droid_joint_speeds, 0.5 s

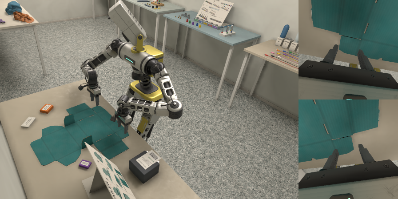R joints 44 31 -60 121 58 -107 73, 337 -95 59, 0 5 -100, 0 -100 -5, 60. L joints 57 66 -73 126 73 -85 58, 336 242 59, 0 -4 -100, 0 -100 4, 59. Torso joints 407. Base. Camera 924 1091 1030, -55 -59 -58, -76 64 7

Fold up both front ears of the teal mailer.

[-0.05, 0.03, -0.26, -0.14, -0.16, 0.30, -0.02, 0.45, -0.19, -0.01, -0.11, -0.15, -0.20, 0.23, -0.08, 0.47, 0.001, 0.000, 0.000, 0.000]
